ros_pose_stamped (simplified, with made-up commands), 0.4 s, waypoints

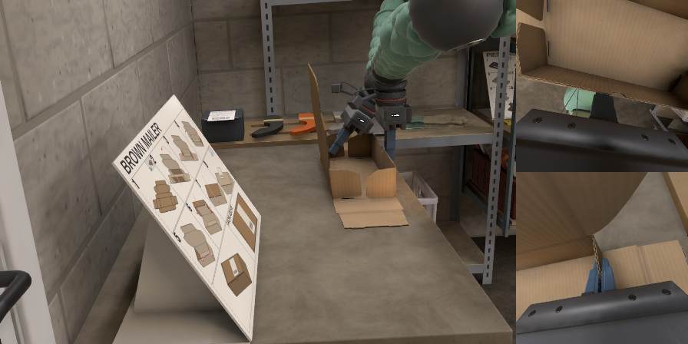R 679 -224 32, 60 1 -80, 0 -100 0, 2. L 568 -59 60, 0 0 -100, 0 -100 0, 0. Base. Camera 837 1195 463, 3 -95 -32, -100 -1 -6
right_pose: {position: {x: 0.6790, y: -0.2237, z: 0.0324}, orientation: {x: -0.949, y: -0.001, z: -0.316, w: 0.002}}
right_gripper: {position: 0.0023}
left_pose: {position: {x: 0.5682, y: -0.0595, z: 0.0595}, orientation: {x: -1.000, y: -0.001, z: 0.001, w: 0.001}}
left_gripper: {position: 0.0000}
base: {forward: 0.0000, left: 0.0000, turn_left: 0.000}

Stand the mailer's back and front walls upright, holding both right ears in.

right_pose: {position: {x: 0.6765, y: -0.2239, z: 0.0195}, orientation: {x: -0.939, y: 0.000, z: -0.345, w: 0.003}}
right_gripper: {position: 0.0000}
left_pose: {position: {x: 0.5707, y: -0.0599, z: 0.0592}, orientation: {x: -1.000, y: -0.001, z: 0.001, w: 0.001}}
